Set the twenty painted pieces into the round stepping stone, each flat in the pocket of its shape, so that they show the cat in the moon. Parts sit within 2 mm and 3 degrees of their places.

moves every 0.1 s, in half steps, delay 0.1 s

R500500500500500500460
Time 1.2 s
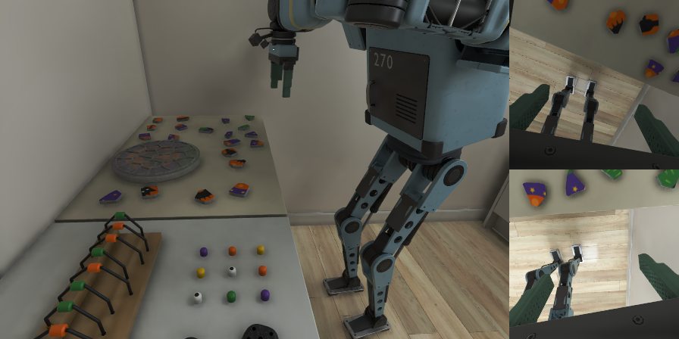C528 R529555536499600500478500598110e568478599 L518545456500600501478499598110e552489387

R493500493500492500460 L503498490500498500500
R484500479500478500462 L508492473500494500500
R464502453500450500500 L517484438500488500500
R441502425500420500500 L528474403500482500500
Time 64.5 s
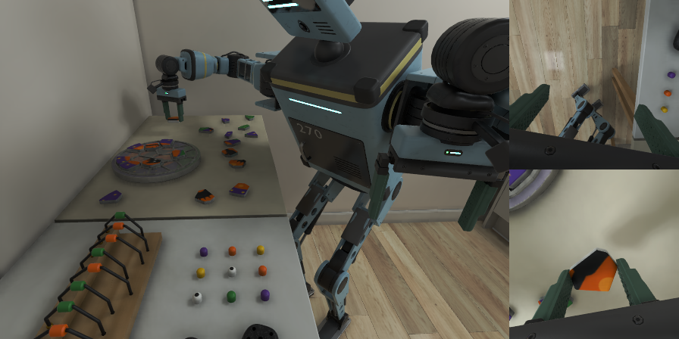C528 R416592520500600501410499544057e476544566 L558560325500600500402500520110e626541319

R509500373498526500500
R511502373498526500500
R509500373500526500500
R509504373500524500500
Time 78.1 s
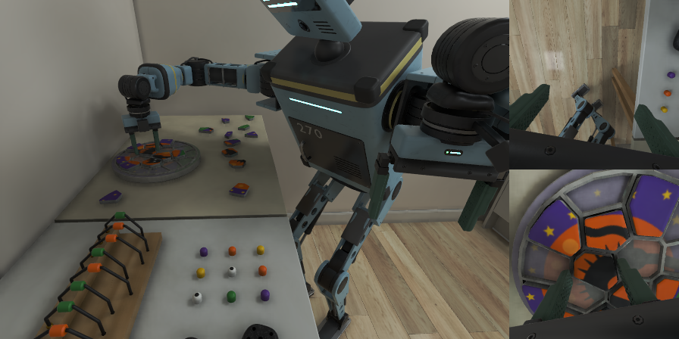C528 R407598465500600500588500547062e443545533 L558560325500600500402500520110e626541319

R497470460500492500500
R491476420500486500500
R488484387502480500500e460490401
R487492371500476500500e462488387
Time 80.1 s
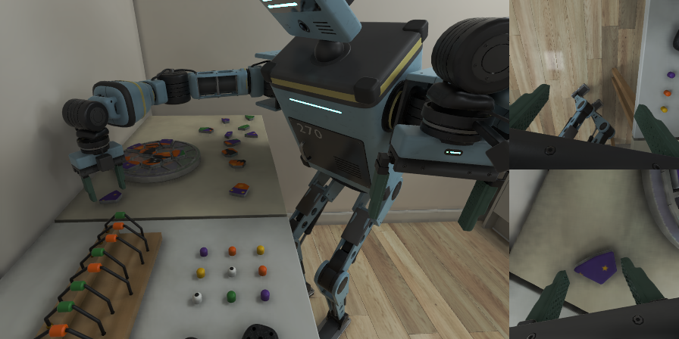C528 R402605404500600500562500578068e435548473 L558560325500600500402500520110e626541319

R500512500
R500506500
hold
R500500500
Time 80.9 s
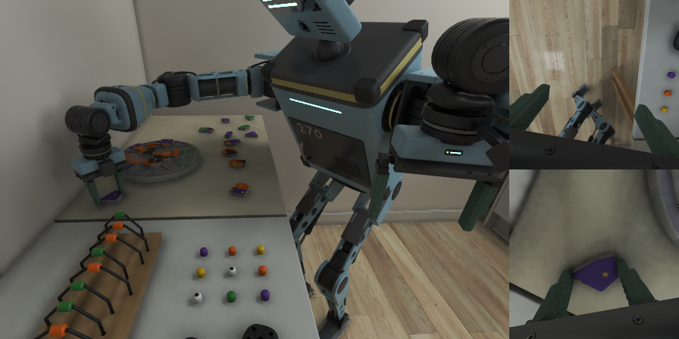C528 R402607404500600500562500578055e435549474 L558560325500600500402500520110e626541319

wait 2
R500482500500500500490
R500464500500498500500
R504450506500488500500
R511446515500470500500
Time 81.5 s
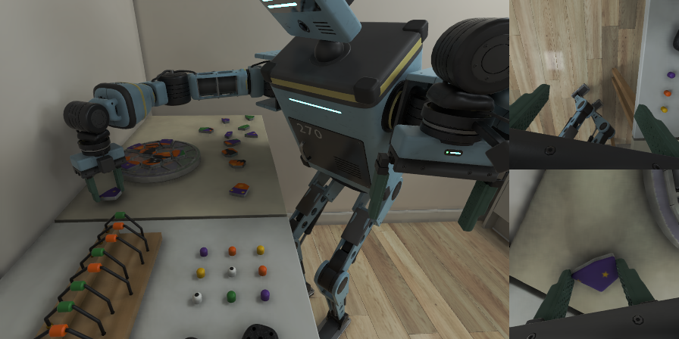C528 R402602404500600500561500579055e435546475 L558560325500600500402500520110e626541319

R522454526500442500500e493476541
R531468538500418500500e492480553
R536482545502408498500e495492559
R536492545502404498500e497498558
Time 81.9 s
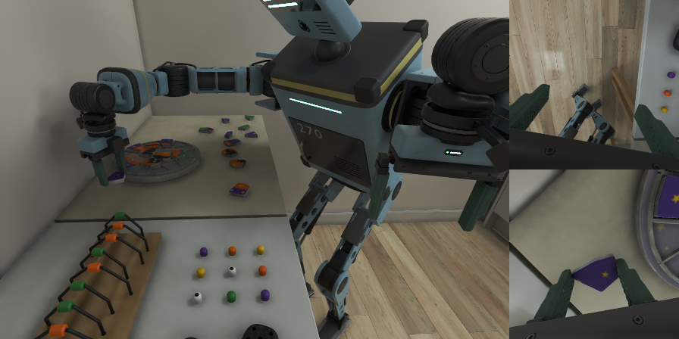C528 R407593411499600499516501599055e433542485 L558560325499600500402500520110e626540319

R536498543502404498500e499502554
R536498543500404498500e501502554
R536500545500404498500e503500554
R536502545500404498500
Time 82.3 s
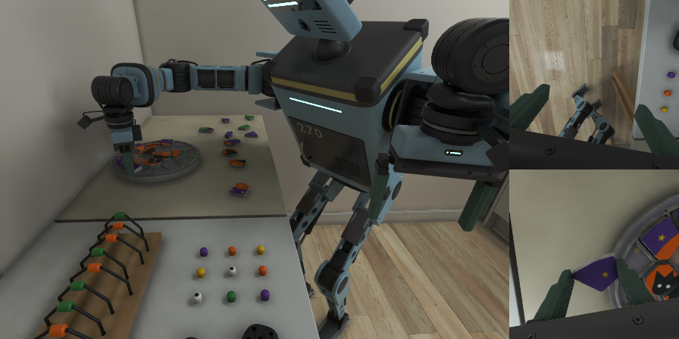C528 R415592421500600499446500584055e433542497 L558560325500600500402500520110e626540319

R538506543502404498500
R536508543500406500500
R531514539500414500500
R529518536500426498500e507502540
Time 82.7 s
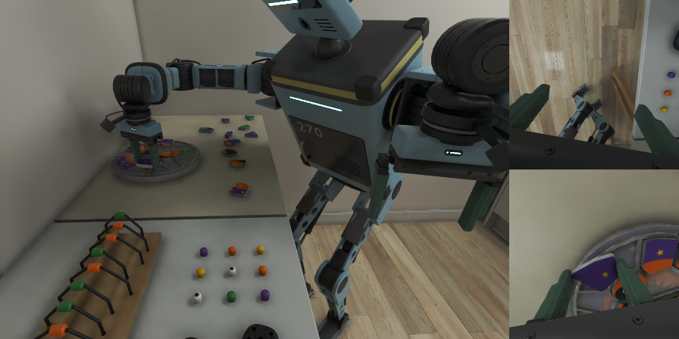C528 R423593431500600499404500527055e434544508 L558561325500600500402500520110e626540319

R520516524500446498500
R511510515500466500500
R504504506500484500500
hold
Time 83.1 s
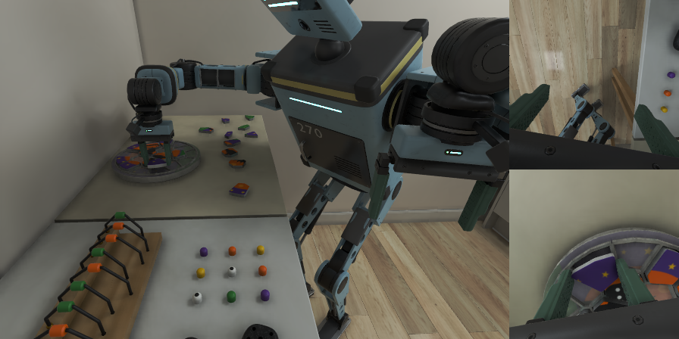C528 R427597436500600500400500491055e435545512 L558560325500600500402500520110e626540319

R500500500
hold
R500502500
R500506498
R500510496
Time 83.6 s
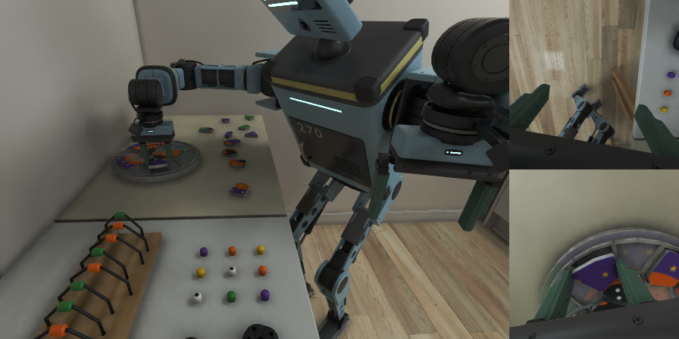C528 R427597435500600500400500491055e435545512 L558560325500600500402500520110e626540319

R500516496
R500518498
R500512500
R500506500500500500510
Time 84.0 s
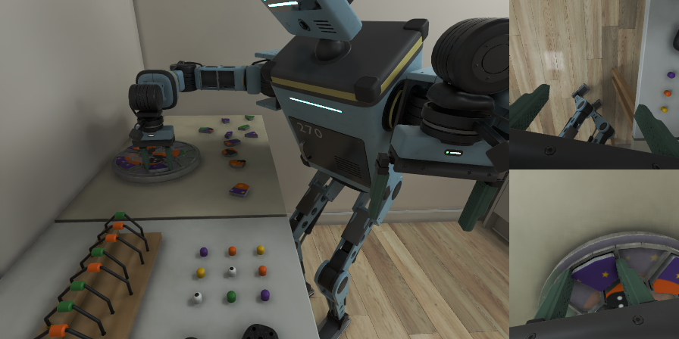C528 R427601435500600500400500491055e435546512 L558560325500600500402500520110e626540319

R500504500500500500507
hold
hold
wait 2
R500486500
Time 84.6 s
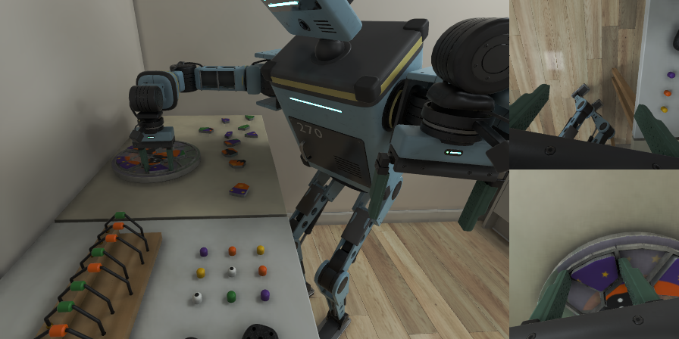C528 R427601435500600500400500491062e435546512 L558560325500600500402500520110e626540319

R502470500500498500512
R518466495500494500500
R541472487500488500500
R578478473500476500500
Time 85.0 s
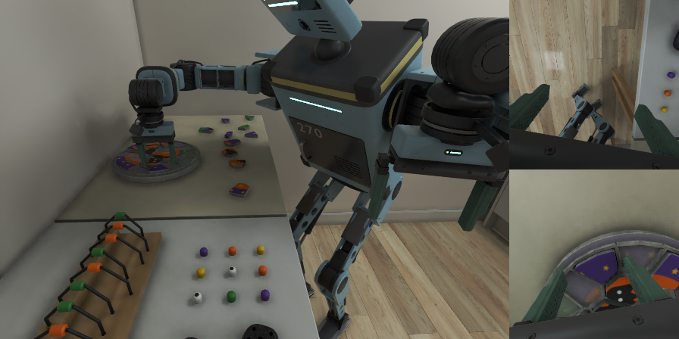C528 R429595434500600500401500488074e435545511 L558560325500600500402500520110e626540319

R611482463502466500500e490490459
R627490457500462500500e491488439
R627496459500462500500e492492428
R627504459500462500500e495496414
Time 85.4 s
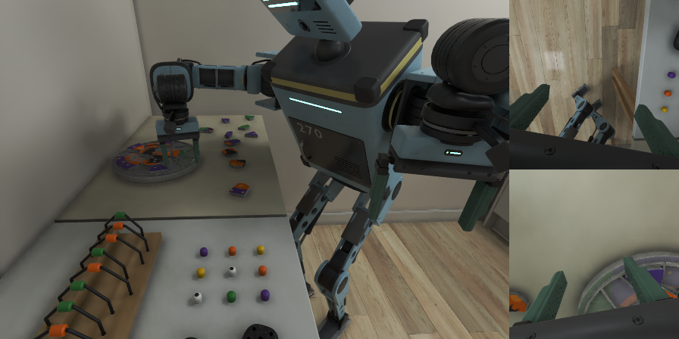C528 R454592426500600500407500463074e433543498 L558560325500600500402500520110e626541319

R623512460500462498500
R613516462500464498500
R600520468500470498500
R572518476500478500500
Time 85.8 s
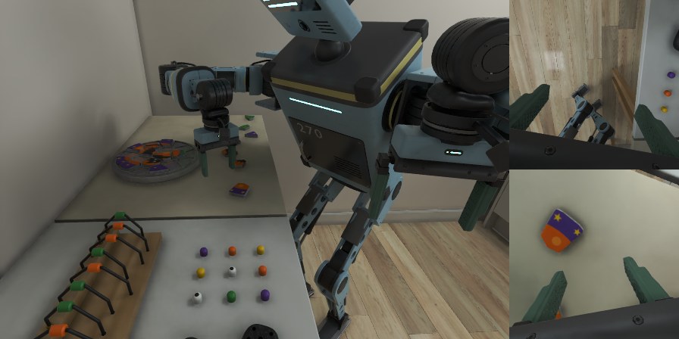C528 R480595418500600500421500439074e434544478 L558560325500600500402500520110e626541319

R543514486500486500500
R520508494
hold
hold
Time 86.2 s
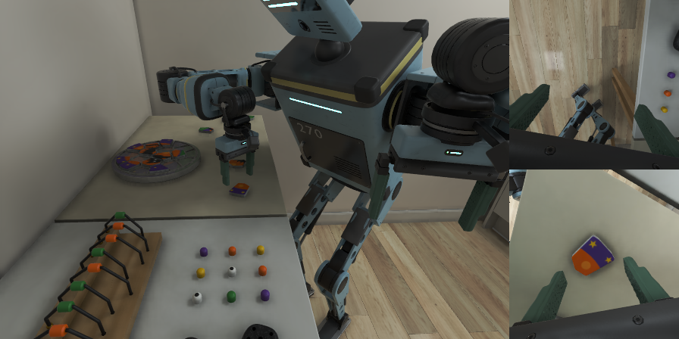C528 R489598416500600500426500432074e436546472 L558560325500600500402500520110e626541319

hold
R500516498500502500500
R502532498500504500500
R502538500
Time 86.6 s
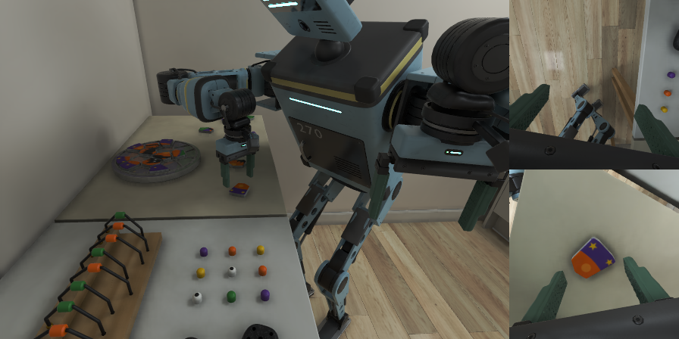C528 R489601416500600500425500434074e436548471 L558560325500600500402500520110e626541319

R500534500500502500500e500516502
R500524500e500506500
R500514500
R500506500
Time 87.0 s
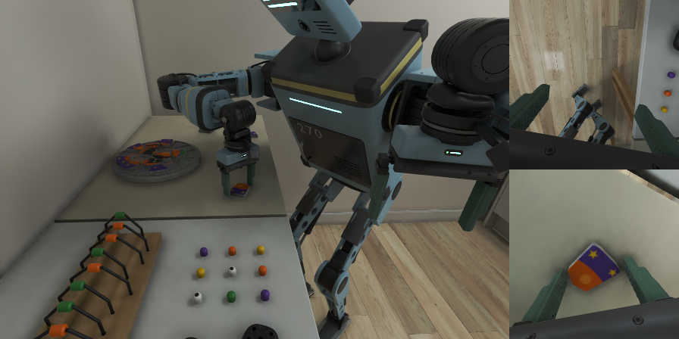C528 R489607415500600500425500434074e436550471 L558561325500600500402500520110e626541319

R500502500
hold
R500500500500500500480
hold
hold
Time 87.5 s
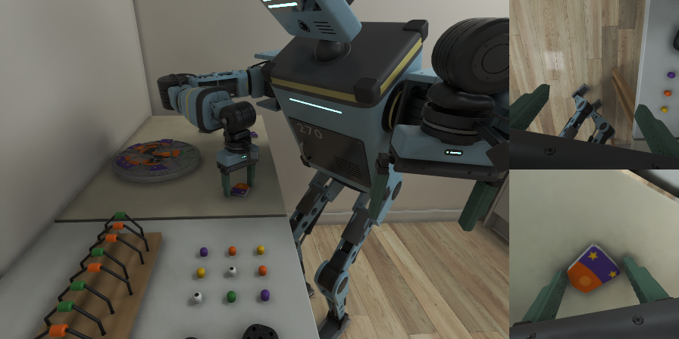C528 R489607415500600500425500434066e436550471 L558560325500600500402500520110e626541319

hold
hold
hold
R500500500500500500490
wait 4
R500484500
R498466502500502500500
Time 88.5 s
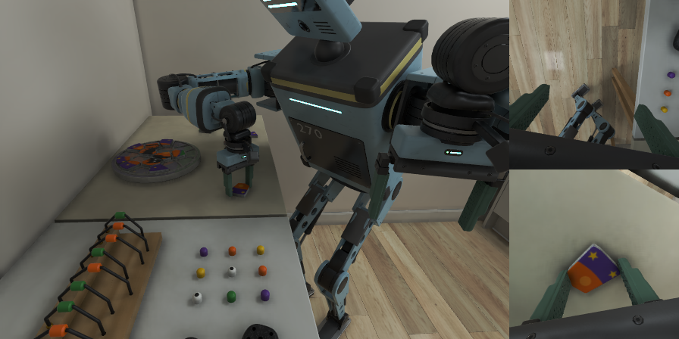C528 R489606416500600500425500434061e436550471 L558560325500600500402500520110e626541319

R483450507500506500500
R463446519500514500500
R427452536500528500500
R396466553500540500500
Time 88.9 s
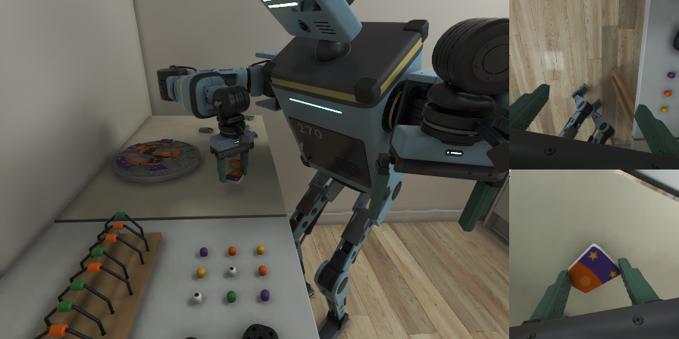C528 R480595420500600500417500444061e434544481 L558561325500600500402500520110e626541319

R383482560500546498500e496492625
R381492562500546500500e506496618
R383496560502544502500e513496601
R383498560502544502500e517496587
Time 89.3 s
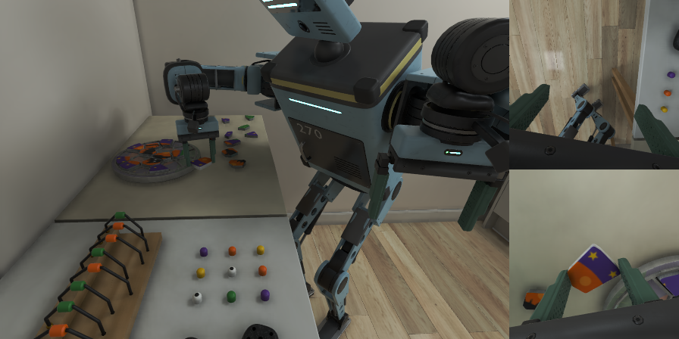C528 R454592433500600500403500475061e434543507 L558560325500600500402500520110e626541319

R383502560500546500500
R381502560500546500500
R382500558500544502500
R382500558500544502500
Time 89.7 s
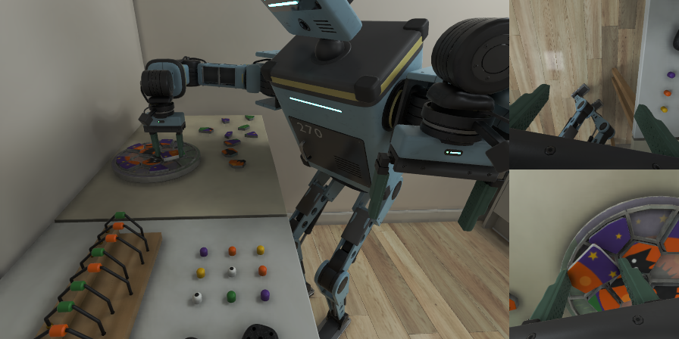C528 R427592446501600500400501510061e438544522 L558560325500600500402500520110e626540319

R383504560500546502500
R385510560500544502500e505498514
R392516553502540502500e500500500
R406516546502536502500e498500494
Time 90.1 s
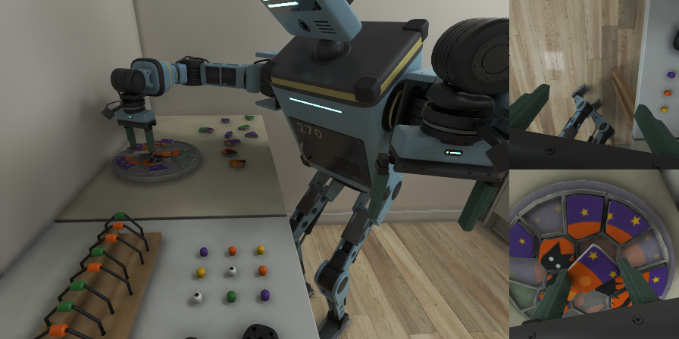C528 R402594459501600500409501542061e439544526 L558560325500600500402500520110e626541319

R434516532500526502500
R459510517500516502500
R482506505
R496502498
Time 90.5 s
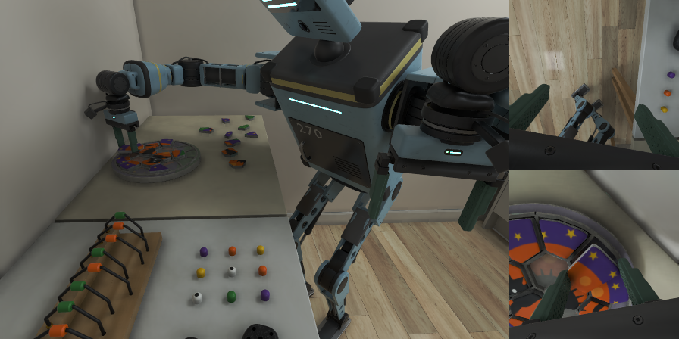C528 R391597464500600500416500554061e439544524 L558560325500600500402500520110e626541319

R500500498
hold
hold
R500504500
R500510500
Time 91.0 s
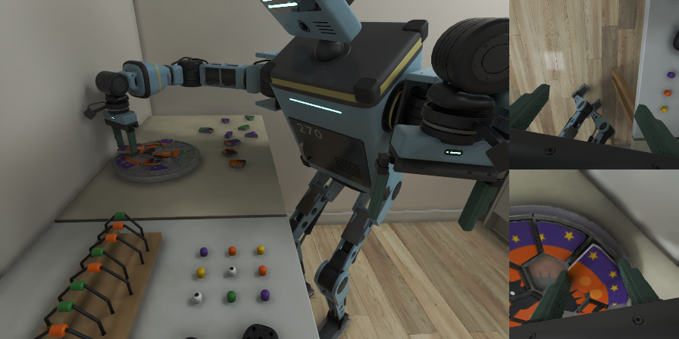C528 R391597463500600500416500554061e439544524 L558560325500600500402500520110e626541319

R500514500
R500516500
R500512500
R500508500500500500510
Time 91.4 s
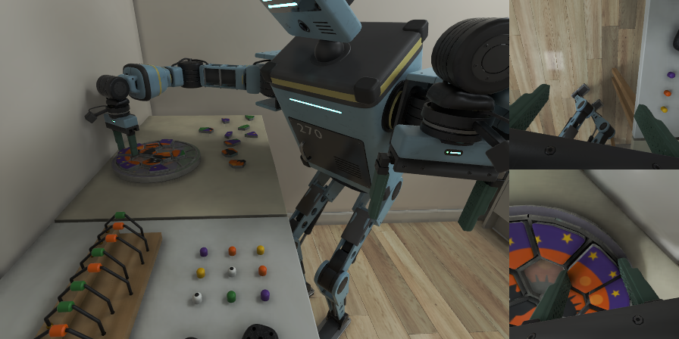C528 R391600463500600500416500554061e439545524 L558560325500600500402500520110e626541319

R500504500500500500507
hold
hold
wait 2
R500486500
